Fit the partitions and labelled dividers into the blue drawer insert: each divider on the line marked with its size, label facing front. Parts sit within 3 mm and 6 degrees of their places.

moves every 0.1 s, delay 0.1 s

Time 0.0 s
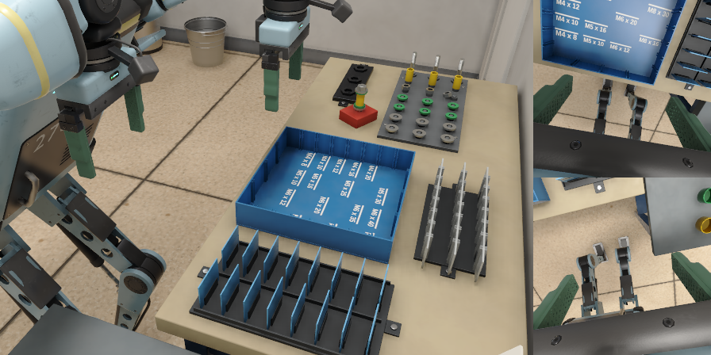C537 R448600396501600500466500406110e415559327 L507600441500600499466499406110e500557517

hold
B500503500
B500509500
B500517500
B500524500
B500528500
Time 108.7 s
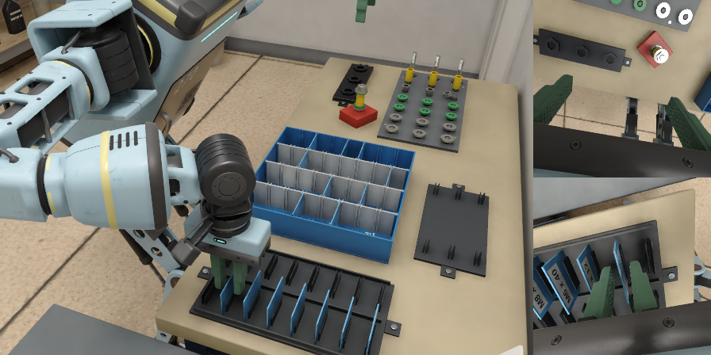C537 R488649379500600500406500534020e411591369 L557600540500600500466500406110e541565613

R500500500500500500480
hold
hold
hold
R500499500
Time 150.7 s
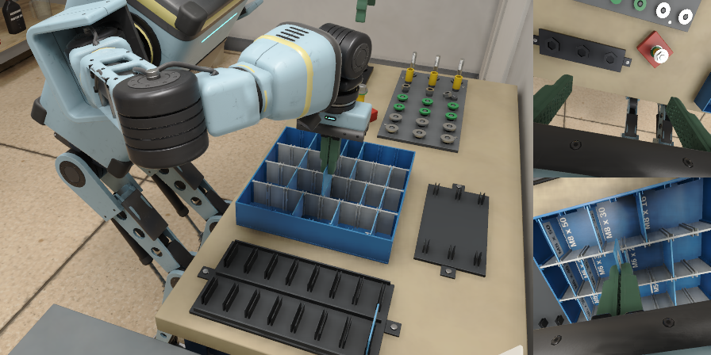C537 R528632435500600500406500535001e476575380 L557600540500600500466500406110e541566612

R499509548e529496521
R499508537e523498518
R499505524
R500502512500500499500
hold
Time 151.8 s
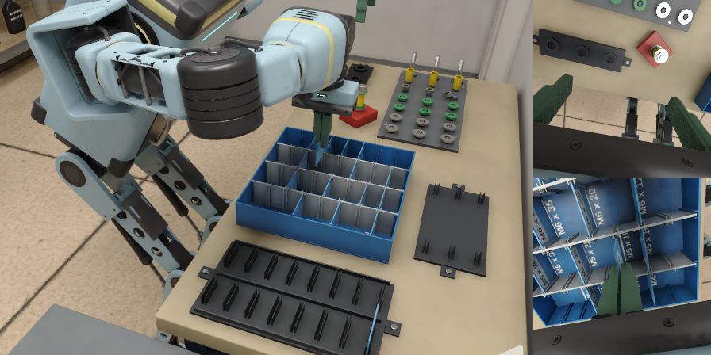C537 R527636455500600500406500535001e487574389 L557600540500600500466500406110e541565612

R500514500
R500519500
R500523500
R500521500
R500517500
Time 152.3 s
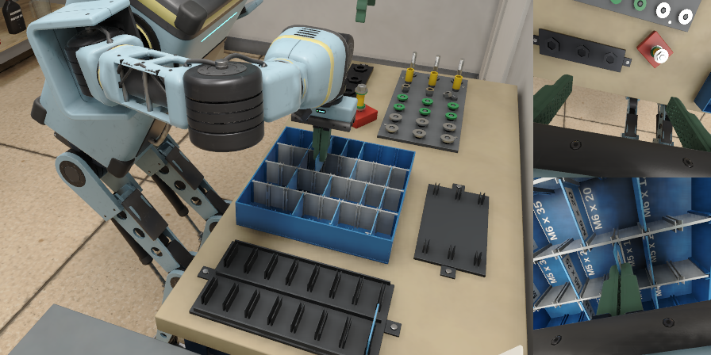C537 R527645455500600500406500535001e488580389 L557600540500600500466500406110e541565612

R500511500
R500506500
R500503500
hold
hold
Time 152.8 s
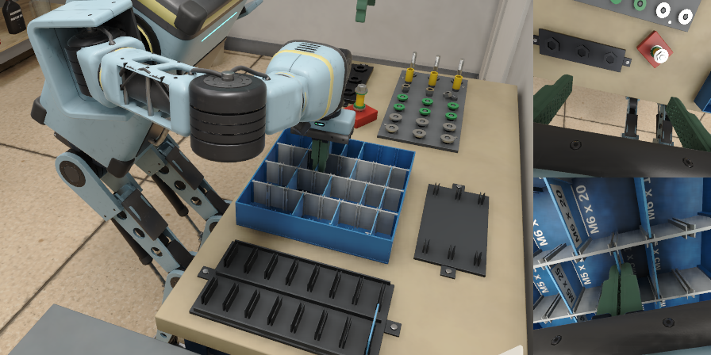C537 R527650455501600500406500535001e488582389 L557600540500600500466500406110e541565612

R500500500
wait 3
R500500500500500500519
hold
R500501500
hold
R500497500
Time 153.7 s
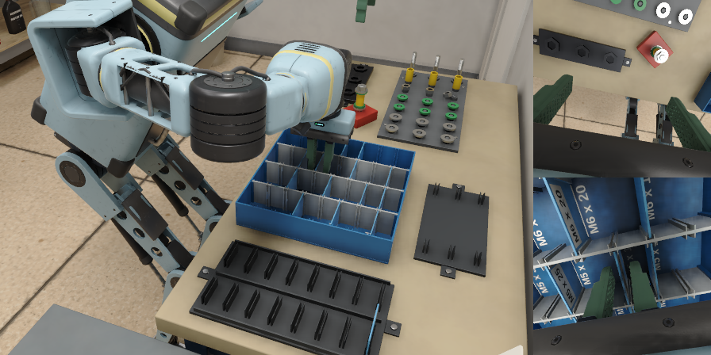C537 R527650455501600500406500535020e488582389 L557600540500600500466500406110e541565612

R500488500
R500480498
R501475493
R502476483
R503486468
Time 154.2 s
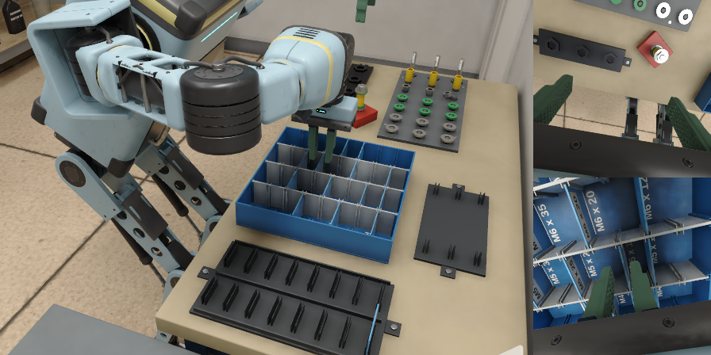C537 R527639452501600500406501535020e485577387 L557600540500600500466500406110e541565612

R504496457500500501500
R505500451e473502481
R506500450e472501482
R506500450
R505500450500500500500
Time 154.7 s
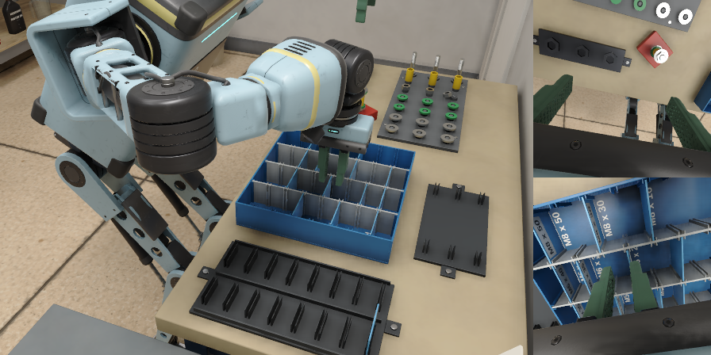C537 R530638426500600500406500535020e470579377 L557600540500600500466500406110e541566612

R505500449
R506500449
R506500450e485500494
R506500450
R506499450
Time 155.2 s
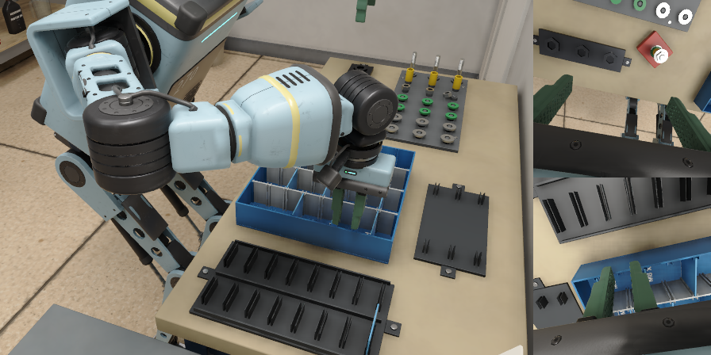C537 R533638400500600500406500535020e462581372 L557600540500600500466500406110e541565612

R505500450
R505500450
R505502450
R506507451
R506510456
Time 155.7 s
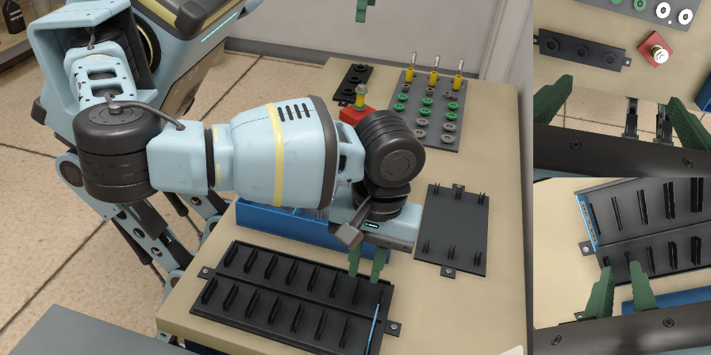C537 R537639370500600500406500535020e460584371 L557600540500600500466500406110e541565612

R504508467
R503504480
R501502492
hold
R500500500
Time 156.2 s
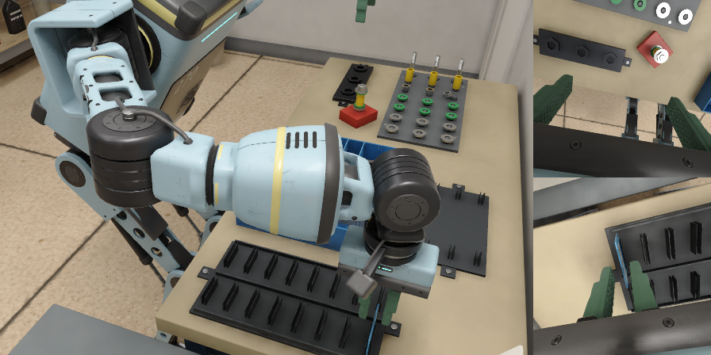C537 R538642360500600500406500535020e462585372 L557600540500600500466500406110e541565612

hold
R501502501
R500509501
R500515500e502503500
R500516500e502503500
R500512500e500502500
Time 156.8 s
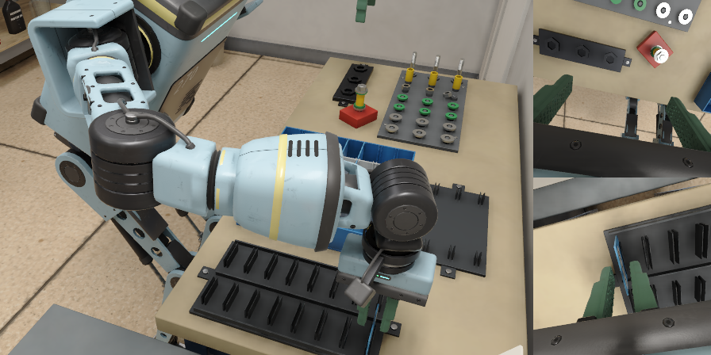C537 R538646360500600500406500535020e462586372 L557600540500600500466500406110e541565612

R500508500
R500504500
hold
hold
R500500500500500500480
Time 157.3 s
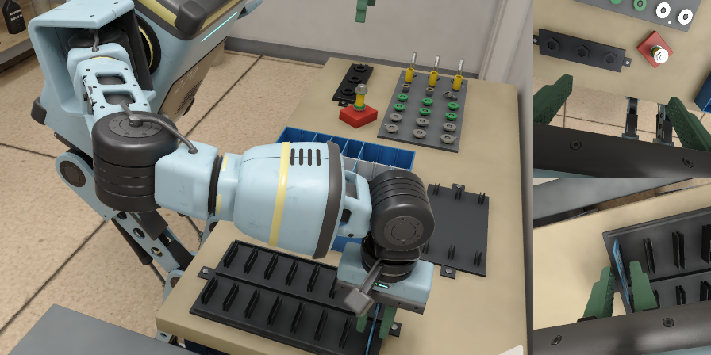C537 R538650360500600500406500535020e462587372 L557600540500600500466500406110e541565612

hold
hold
hold
R500497500
R500488500
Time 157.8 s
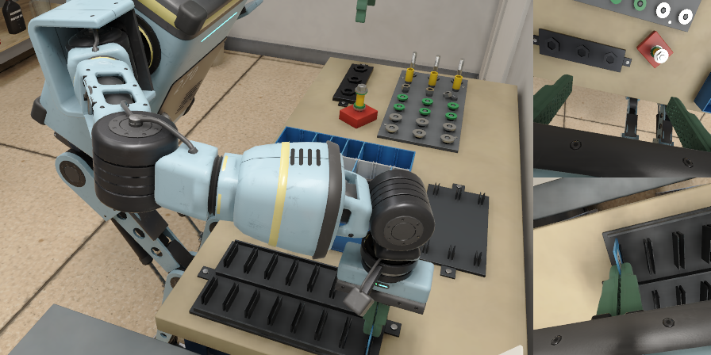C537 R538649360500600500406500535001e462587372 L557600540500600500466500406110e541565612

R500477500
R500464502
R502461509
R505471522
R507485535
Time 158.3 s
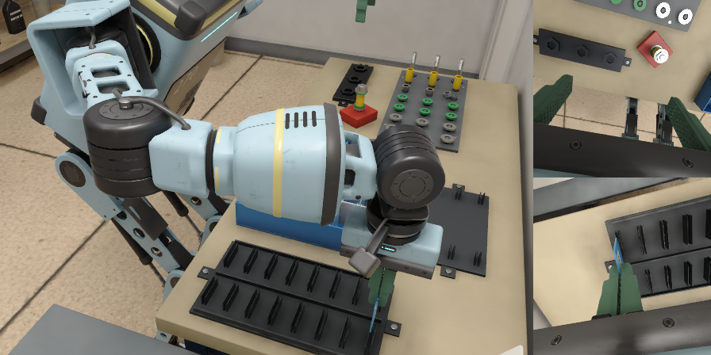C537 R539633365500600500406501535001e462581372 L557600540500600500466500406110e541565612

R508494544
R509498549
R510500551e513493507
R510500551
R510500550
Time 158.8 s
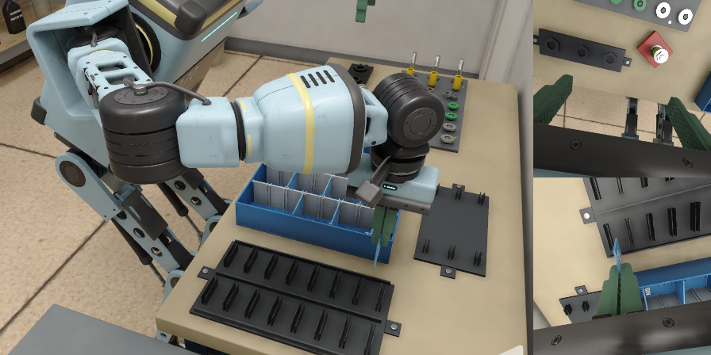C537 R544631391500600500406500535001e468578376 L557600540500600500466500406110e541565612

R510501550
R510500550
R509500551
R509500551e523494517
R510499550
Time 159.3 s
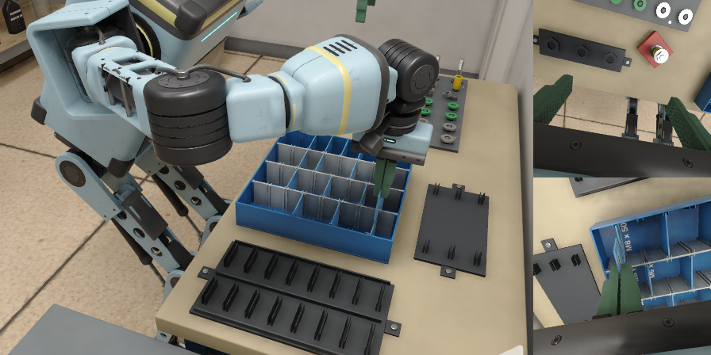C537 R548632416500600500406500535001e478577381 L557600540500600500466500406110e541565612

R510499550
R510500551
R510500550
R509502550
R509506549e524498530
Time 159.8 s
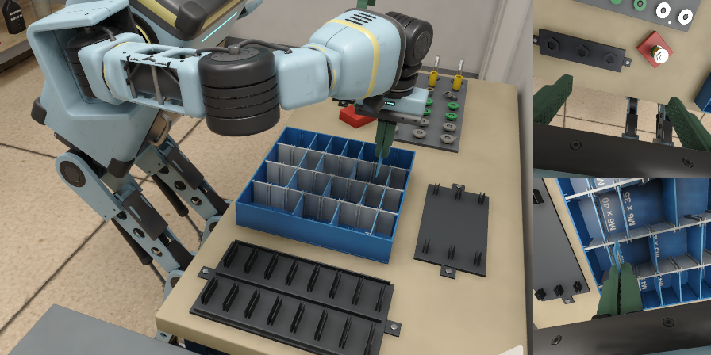C537 R554632447500600500406500535001e495575397 L557600540500600500466500406110e541565612

R509509545
R507506533500500499500
R504503520
R501501508
hold
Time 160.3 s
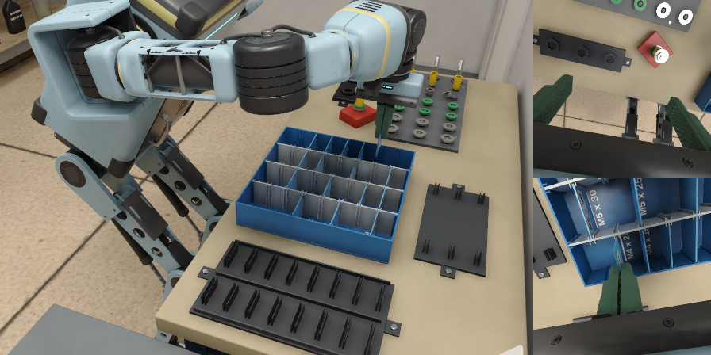C537 R557635463500600500406500535001e502576407 L557600540500600500466500406110e541566612

hold
hold
R501503499
R500507498
R500511499
R500515500
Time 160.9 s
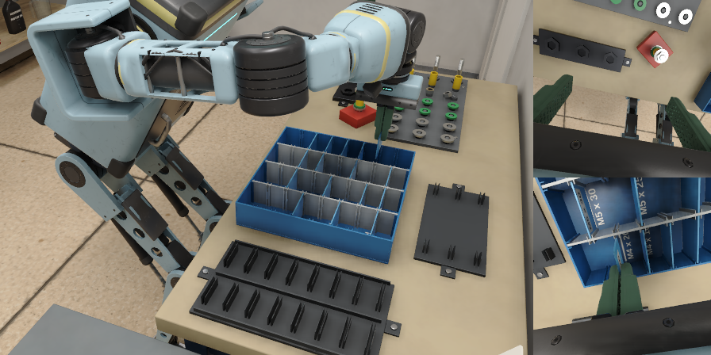C537 R557637462500600500406500535001e502577407 L557600540500600500466500406110e541566612

R500519500
R500522499
R500521500
R500518500
R500512500499500500500
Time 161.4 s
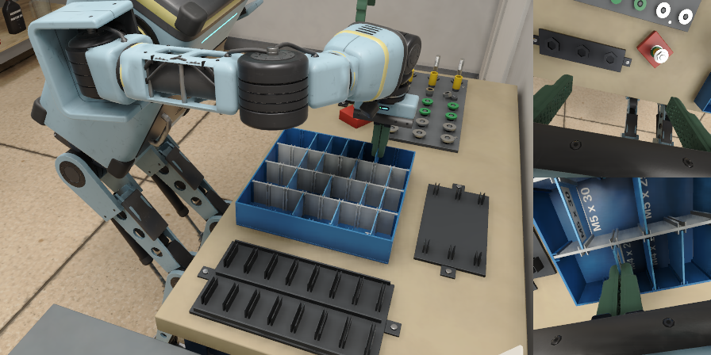C537 R557647462500600500406500535001e503583407 L557600540500600500466500406110e541566612

R500507500
hold
hold
R500501500500500500519
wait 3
R500500500
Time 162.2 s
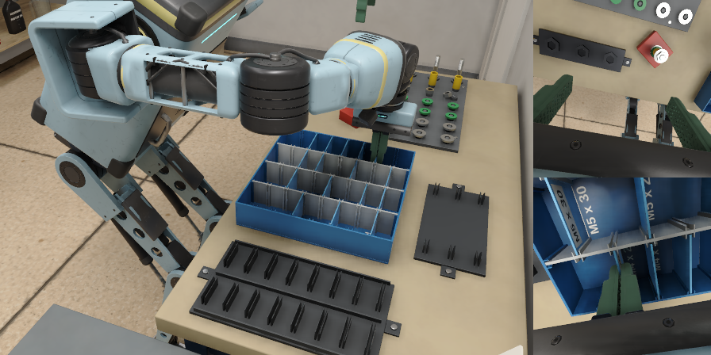C537 R557650462500600500406500535001e503584407 L557600540500600500466500406110e541566612

hold
hold
hold
R501499500
R501492500
R500483500500500500540
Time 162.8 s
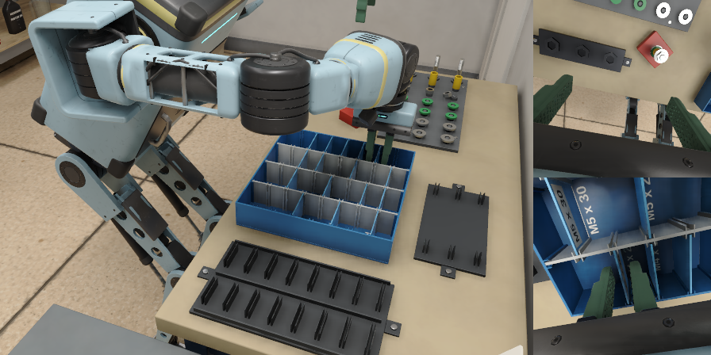C537 R557649462500600500406500535020e503583407 L557600540500600500466500406110e541566612

R499476499500500500540
R498473498500499501540
R492478491500496500540
R485486483501493500540e485488481
R477488474501489500540e478491472
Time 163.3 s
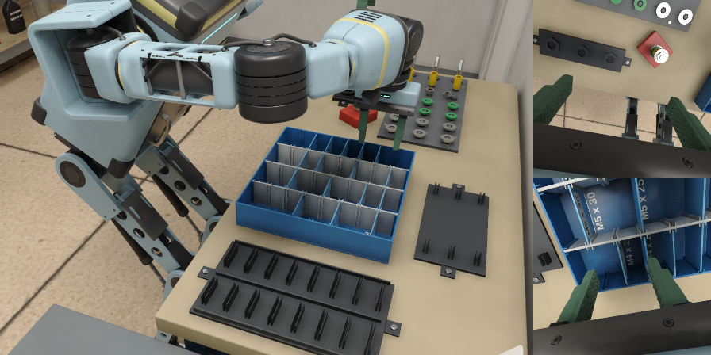C537 R554637460500600500405500531071e499576403 L557600540500600500466500406110e541566612

R471486468500486501532
R468485466500486501500
R469485465500486500500
R469485465500485500500
R468485465500485501500
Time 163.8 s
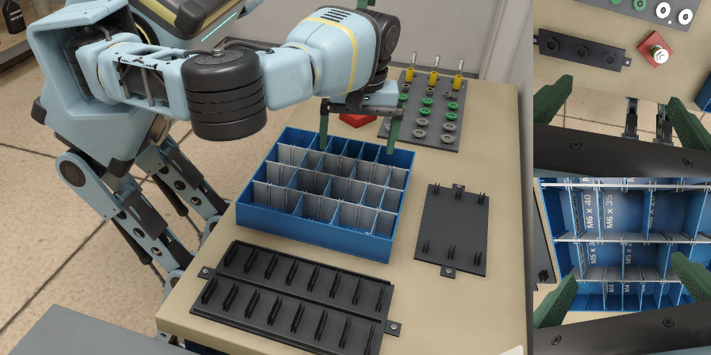C537 R540630444501600500400501508110e486574388 L557600540500600500466500406110e541565613

R469485465500485501500e461497475
R469485465500485501500e460497478
R468484466500486501500e459499480
R469484466500486501500e459503482
R470485466500485501500e459503485
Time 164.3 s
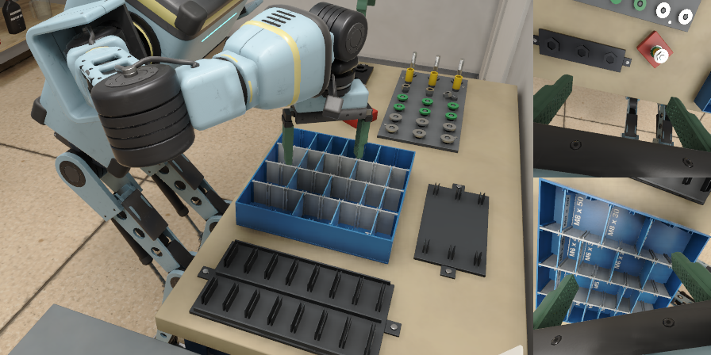C537 R521621422501600500403501477110e459574373 L557600540500600500466500406110e541565613

R471487468500486501500
R477489475500490500500
R485493484500493500500
R493497492
hold
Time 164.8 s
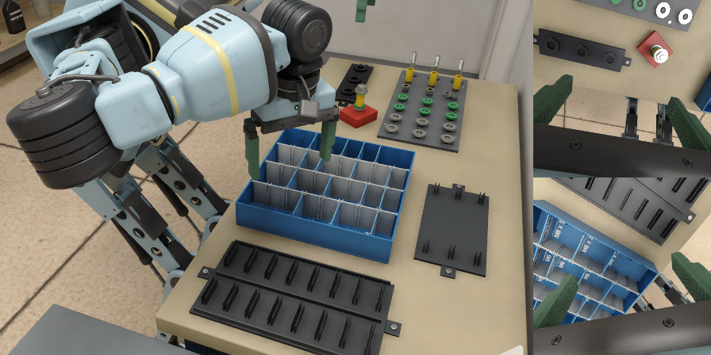C537 R509615409501600500409501458110e444576368 L557600540500600500466500406110e541565613

hold
hold
hold
hold
hold
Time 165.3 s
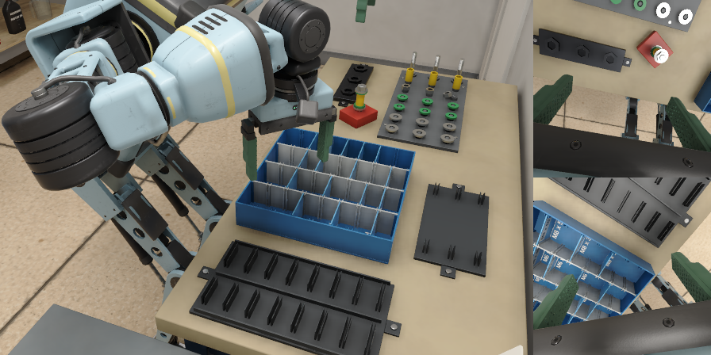C537 R509615409500600500409500458110e445576368 L557600540500600500466500406110e541565612

hold
hold
hold
hold
hold
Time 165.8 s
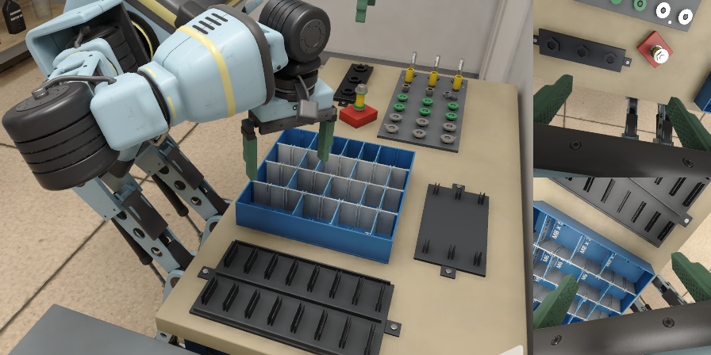C537 R509615409500600500409500458110e445576368 L557600540500600500466500406110e541565612

done
